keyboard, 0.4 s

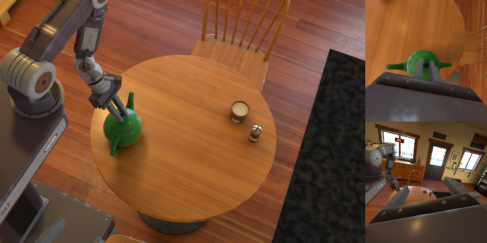R -167 960 250, 54 7 84, 79 -40 -47, 110. L -134 1355 773, 40 89 -22, -46 -1 -89, 19. Camera 1508, 5 87 49, 100 -6 0

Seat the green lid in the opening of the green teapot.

L> f1 z25
